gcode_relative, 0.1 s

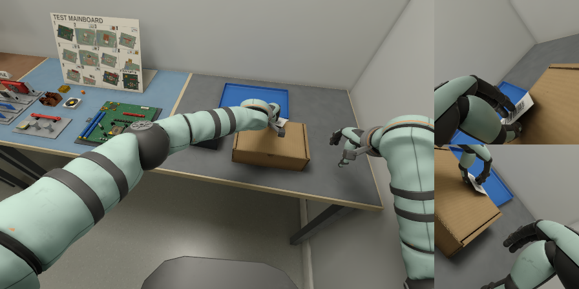R 458 -302 151, 0 0 -100, 100 0 0, 60, tips 13 3 105, 17 75 105, 3 76 106. L 617 -153 95, 19 -24 -95, -88 39 -27, 17, tips 12 -27 103, 18 -57 106, 3 -57 105. Base. Camera 121 4 607, 60 5 -80, 7 -100 -1

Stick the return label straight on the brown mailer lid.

T1 G91 G1 X0.0 Y0.0 Z0.0 A0.0 B0.0 C0.0 S60.6
T2 G91 G1 X-13.7 Y2.0 Z-0.4 A0.0 B0.0 C0.0 S23.6
T2 M100 (thumb) 0.4 2.1 0.9
